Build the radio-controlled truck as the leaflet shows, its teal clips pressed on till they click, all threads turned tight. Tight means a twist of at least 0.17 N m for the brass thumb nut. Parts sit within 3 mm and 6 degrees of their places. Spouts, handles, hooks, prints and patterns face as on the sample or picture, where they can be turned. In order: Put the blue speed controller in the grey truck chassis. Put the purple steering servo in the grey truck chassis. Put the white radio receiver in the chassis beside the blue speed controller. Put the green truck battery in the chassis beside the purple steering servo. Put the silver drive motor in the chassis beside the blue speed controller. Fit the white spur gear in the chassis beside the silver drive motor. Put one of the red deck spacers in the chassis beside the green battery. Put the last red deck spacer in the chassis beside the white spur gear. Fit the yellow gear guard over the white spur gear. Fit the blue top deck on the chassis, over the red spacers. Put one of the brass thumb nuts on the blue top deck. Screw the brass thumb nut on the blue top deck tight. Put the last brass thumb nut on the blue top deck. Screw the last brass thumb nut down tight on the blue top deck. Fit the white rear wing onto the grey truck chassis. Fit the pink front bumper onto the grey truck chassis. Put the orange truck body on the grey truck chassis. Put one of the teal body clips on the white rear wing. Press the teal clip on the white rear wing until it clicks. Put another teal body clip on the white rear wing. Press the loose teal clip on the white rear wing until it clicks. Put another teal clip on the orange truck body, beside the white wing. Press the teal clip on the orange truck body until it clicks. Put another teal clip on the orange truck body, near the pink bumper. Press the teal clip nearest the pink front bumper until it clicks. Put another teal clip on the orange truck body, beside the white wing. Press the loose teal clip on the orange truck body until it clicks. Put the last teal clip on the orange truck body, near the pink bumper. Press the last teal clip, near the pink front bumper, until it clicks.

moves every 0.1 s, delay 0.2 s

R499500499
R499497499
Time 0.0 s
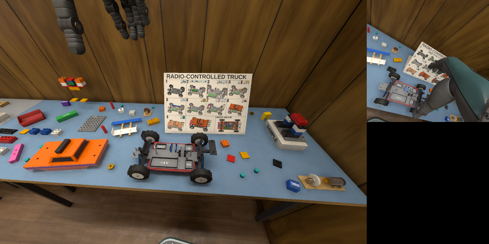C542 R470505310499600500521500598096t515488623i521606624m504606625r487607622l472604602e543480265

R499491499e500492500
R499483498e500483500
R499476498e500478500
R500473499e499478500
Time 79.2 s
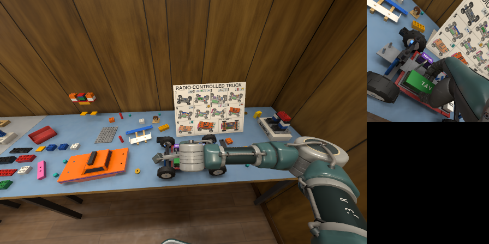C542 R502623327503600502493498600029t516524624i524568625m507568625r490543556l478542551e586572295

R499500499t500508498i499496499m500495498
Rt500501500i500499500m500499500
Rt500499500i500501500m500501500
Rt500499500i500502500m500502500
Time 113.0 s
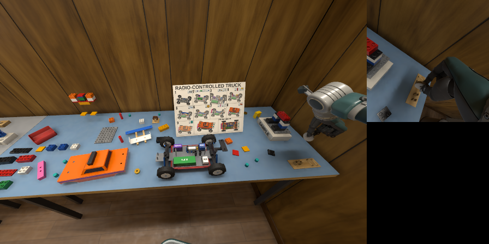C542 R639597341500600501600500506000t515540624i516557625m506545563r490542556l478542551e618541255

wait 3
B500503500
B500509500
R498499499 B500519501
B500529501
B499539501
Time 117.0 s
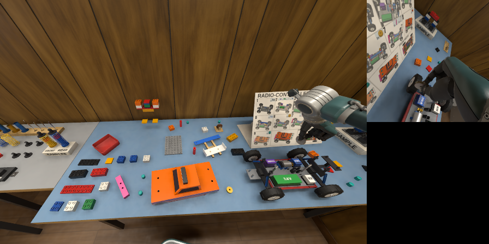C542 R628599337502600499600498504000t515540624i516557625m506545563r490542556l478542551e619541255

R491515457492502496500e507506481
R496521464494502497500e505507486
R498526475496501498500e503507492
R498524487497501499500e502507497
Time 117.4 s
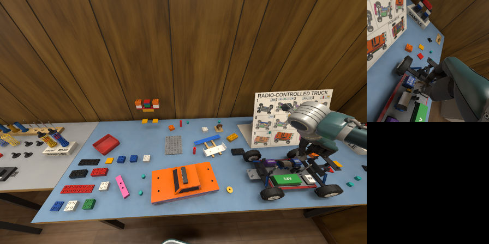C542 R622605320507599490600493502000t515540624i516557625m506545563r490542556l478542551e621543248

R499518495
R499510499
R499503499
hold
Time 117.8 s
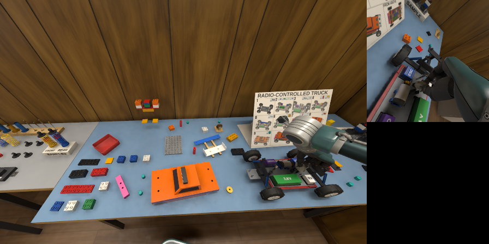C542 R622614315508599487600492501000t515540624i516557625m506545563r490542556l478542551e622545247

hold
hold
hold
R500499499
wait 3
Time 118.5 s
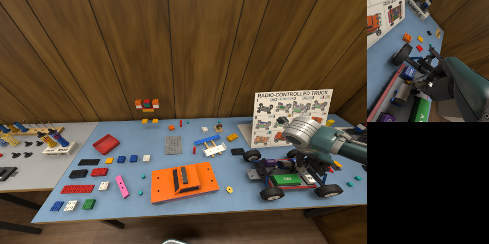C542 R622614315508599487600492501000t515540624i516557625m506545563r490542556l478542551e622546247

R499501500
R498503499
R498503499
hold
hold
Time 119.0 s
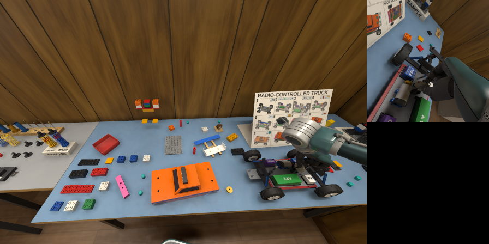C542 R622615315508599487600492501000t515540624i516557625m506545563r490542556l478542551e622546247

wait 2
R499499500500501500500
R499500500
hold
R499501499
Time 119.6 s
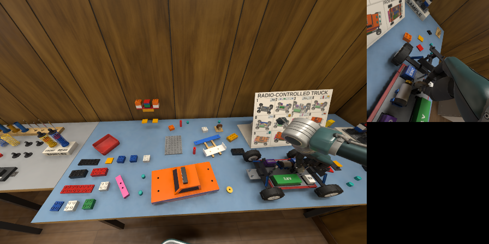C542 R622615316508599487600492500000t515540624i516557625m506545563r490542556l478542551e622546247

R499501499
R498501499
R496501499
R498501499
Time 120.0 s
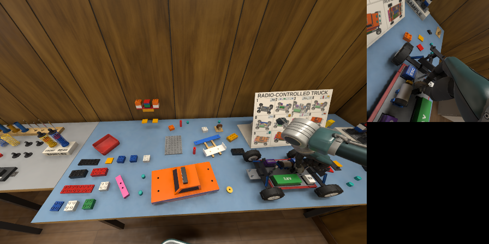C542 R622616316507599487600492500000t515540624i516557625m506545563r490542556l478542551e622546247

R501500499
R500500499
R497500499
hold
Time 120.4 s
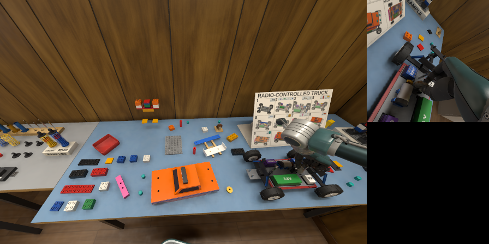C542 R622617315508599487600492500000t515540624i516557625m506545563r490542556l478542551e622546248

R499500499
R500503499t502507498i501492497r500501499
R500506499
R499505500
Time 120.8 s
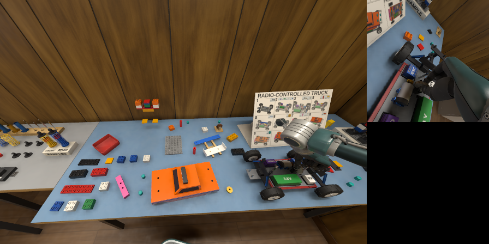C542 R621617315508599487600492500000t515540624i516557625m506545563r490542556l478542551e622547248

hold
hold
hold
Rt501504499i501496499
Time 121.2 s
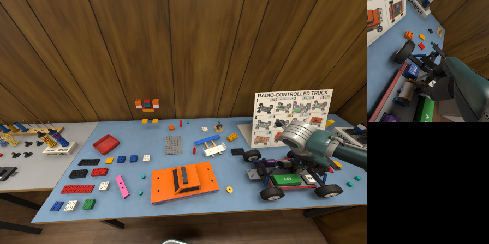C542 R622619316508599487600492500000t515540624i516556625m506545563r490543556l478542551e622547248

R499499499t500499500i500499500
Ri500501500
Rt500498500i500501500
Rt500498500i500502500
Rt500497500i499503500
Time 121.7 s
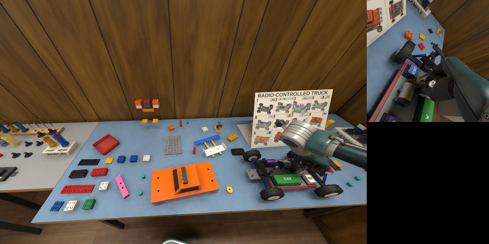C542 R622619315507599487600492500000t515539624i516558625m506545563r490543556l478542551e622547248

Rt500487500i499509500m500499504r500498504l501498502
Rt500483500i499510500l500499503
Rt500484499i500507500m500499508r500498507l501498505
Rt500495500m500500505l500499504
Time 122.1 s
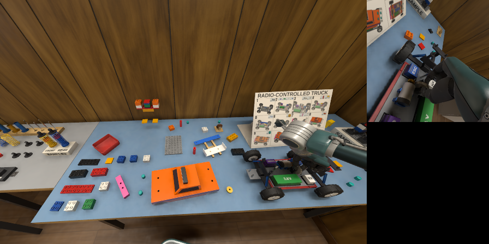C542 R622619315507599487600492500007t515532624i515564625m507544565r490542557l478541552e622547248

Rt500501500i499505501m500501504r500500503
Ri499505501m500500502r500500502l500500502
Ri499506501m500500502r500500502
Rt500501500m500500502r500500502l501500502
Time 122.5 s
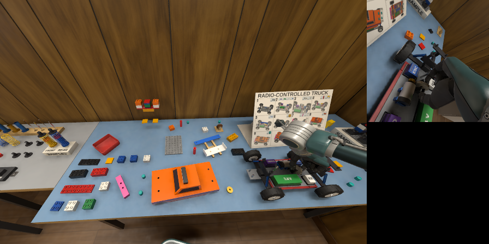C542 R622619315508599487600492500017t515523624i516566625m507544571r490541563l478540557e622547248

R500496499m500500502r500500502
R500491499i499506500
R500484499m500500501l500500501
R500478498
R500478498
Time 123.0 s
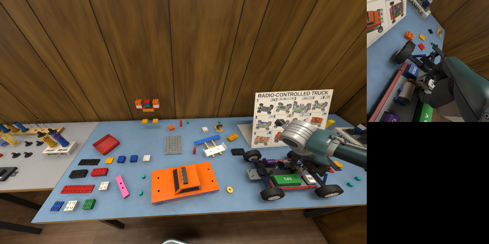C542 R621617315508599487600492500016t515524624i515568625m507544573r490541566l479539559e622547248

R499482499i500499500
R499488500i500497500
hold
Ri500497500
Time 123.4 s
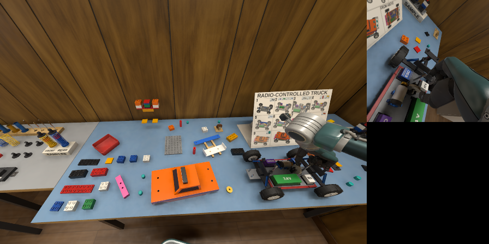C542 R622610315507599487600493500019t515524624i515572625m507544574r490541566l478539560e622545246

R499499499
Ri500499500
Rt500499500i500502500m499500501
Rt499492502i500511502m499500511
Rt499479502i503523502m498513534
Rt500469499i506530499m498543547
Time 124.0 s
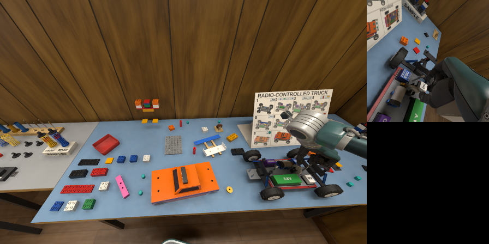C542 R622608315507599487600493500017t515524624i515569625m506544574r490541566l478539560e622545246

Rt501472497i506523497m499558538
Ri506514497m502543518
Rm502525502
Rm502510499
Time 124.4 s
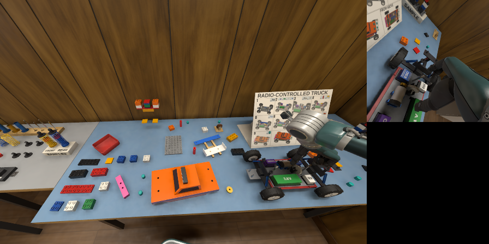C542 R622608315507599487600493500079t515496625i520599626m504580623r490541566l478539560e622545246

hold
hold
Rm500501500
R498498500t500507501i500497501m500497500
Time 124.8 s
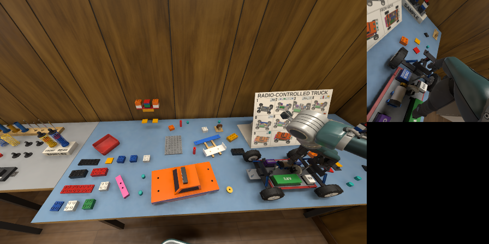C542 R622608315507599487600493500096t515488623i523605624m507606625r490541566l478539560e622545246

R497491500t500513501i500492501m500491500
R494482501500499500500t500516501i500489501m500488500e499493500
R482477504501498500500t500513500i500489500m500488500e497489505
R468478508501496500500t499513500i500490500m500488500e495487512
R456485512501495500500t499514500i500489500m500488500
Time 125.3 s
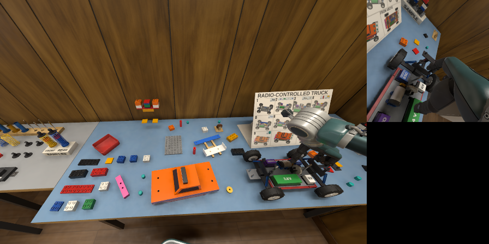C542 R621605316507599487600493500082t516500624i523597626m507598625r490541566l478539560e622544246

R449494514502494501500t500516500i500489500m500488500
R446502515502494501500t500512500i500490500m500488500
R445506514502494501500t500508500i500489500m500488500e483494535
R446509514502494501500t500501500i500488500m500490500e478487537
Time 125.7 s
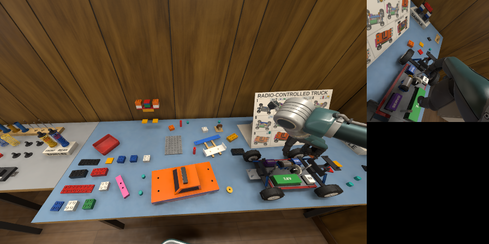C542 R605599321508599490600493507051t515517624i523583626m507583625r490541566l478539560e619539254

R446511514502494501500t500502500i500494500m500495500e476488537
R446511514502494501500t500499500m500499500e475496537
R446512514502494502500t501505499i500498499m500498499r500500499l500500499e473501536
R447511514502494502500t500501500i500498500m500499500r500499500l501500500
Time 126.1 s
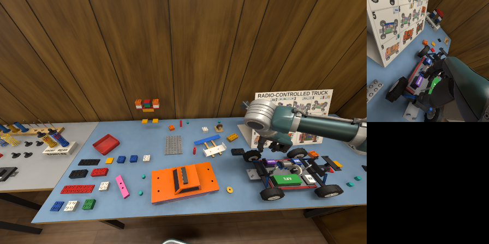C542 R582602327508599493599493515032t515523624i523570626m506570625r490541566l478539560e610535270

R447511514502493501500t500503500i500497500m500498500e467498534
R447512514501493501500t500506499i500496499m500497499r500500498l500500498e462493533
R447511515502494501500t500499500i501500500m499500500r500501500l500499500e460496531
R446511514502494501500i500501500m500501500r500500501l500500501
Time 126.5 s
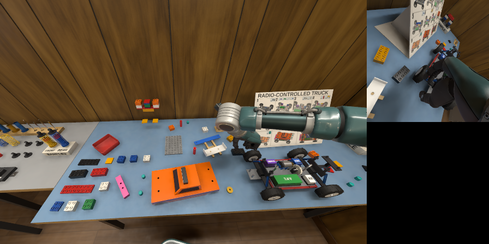C542 R560607333507600496597495524028t515526624i523569626m506569625r490540566l479539559e597535285

R447512514502494502500
R447512514502494502500i500501500
R448512514502494502500e460511521
R452514512502494501500e461511518
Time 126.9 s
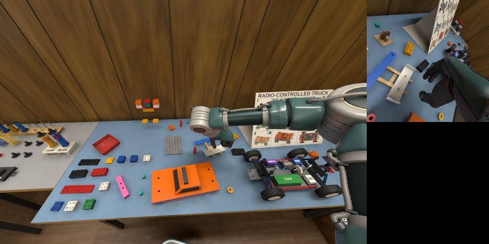C542 R538612339505600499595495532028t515525624i524568625m506569625r490540566l479539560e581536297

R459516510502495501500e466512514
R472516507501497501500
R485515503501498501500
R495509500
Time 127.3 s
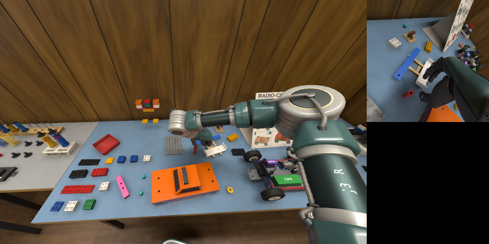C542 R519619345504600502592496540029t515525624i524569625m506569625r490540566l479539560e565541305

R498504499
R499500499
hold
R500500499
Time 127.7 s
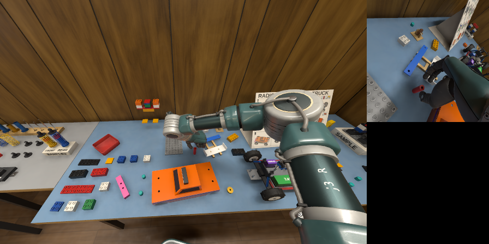C542 R515623346503600503591496541029t515525624i524569625m506569625r490540566l479539560e561544306

R500506499
R500512499
R499515499
R499513499
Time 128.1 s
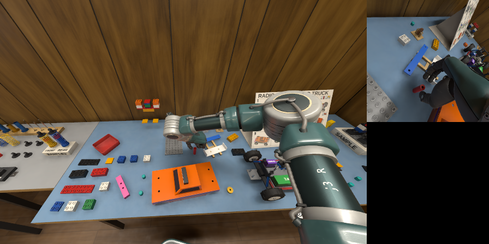C542 R515625346503600503591496541029t515525624i524569625m506569625r490540566l479539560e561545306

R499508499
hold
hold
hold
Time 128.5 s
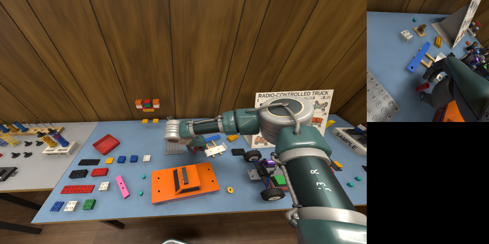C542 R515629346503600503591496541029t515525624i524569625m506569625r490540566l479539560e561548307

Rt500505500i500495500m500496500
hold
Ri500495500m500496500
Rt500504500i500495500m500496500
Rt500503500i500495500m500496500
Rt500503500i500495500m500496500
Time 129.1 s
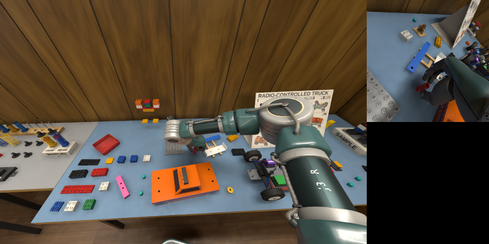C542 R515629346503600503591496541020t515530624i524564625m506565625r490540566l479539560e561548307

Rt500504500i500495500m500496500
Rt500504500i500495500m500496500
R499500499t500504500i500495500m500496500
Rt500499500i500494500m500495500
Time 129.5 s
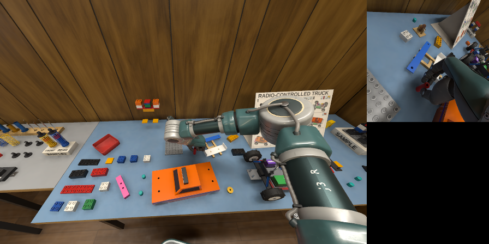C542 R515629346503600503591496541010t515534624i524558626m506560625r490540566l479539560e561548307

Rt500504499i499498499m500499499r500500499l500500499
Rt501509497i499497498m500498498r500501498l500500498
Rt501514496i498497498m500498498r500500497l501500497
Rm499496498r500500497
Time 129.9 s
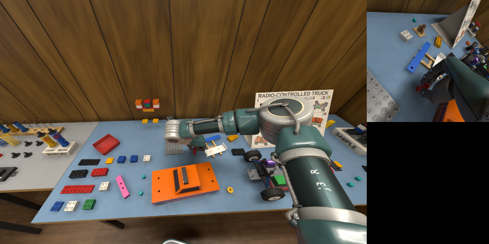C542 R515629346503600503591496541008t515533625i524554626m506557625r490540566l479539559e561548307

R499495499i499494498m499495498r500500497l501500497
R499488499t501510497r500500497
R500483500i499493497r500500497l500500498
R499482499r500500497l500500498
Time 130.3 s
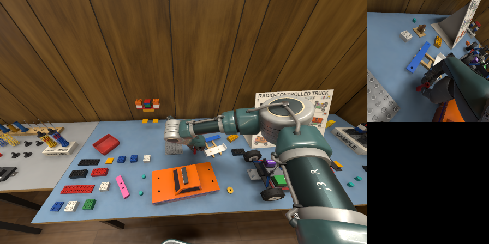C542 R515628346503600503591496541006t515536624i524556626m506558625r490540562l479539556e561548307

R499486499
Ri498495498r500501497l500501498
hold
R499500499
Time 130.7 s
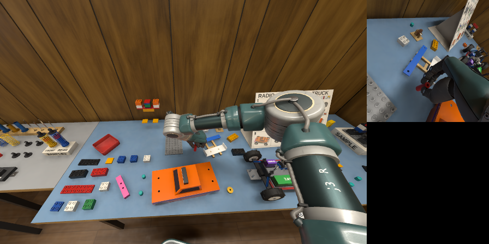C542 R515622346503600503591496541005t515536624i524555625m506558625r491540559l479540554e562544306

Rr499501499l500501498
hold
R500498499
R502492498i499494498r500501499e503492498
R507486496
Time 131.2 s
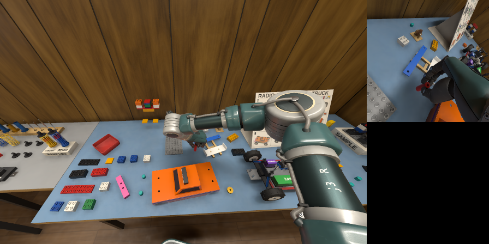C542 R515622346503600503591496541006t515536624i524555625m506558625r490541557l478541551e562544306

R517481492499501500500
R528478488
R537478484500502499500
R542479481500502499500e538483479
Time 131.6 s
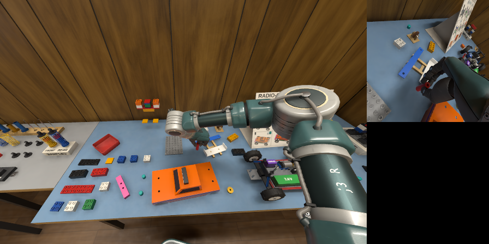C542 R519617344503600502591496541005t515536624i524555625m506558625r490542556l478541551e566540304

R544480481500502500500e541482474
R545480481499502500500
R545480481499502499500
R544480481499502499500
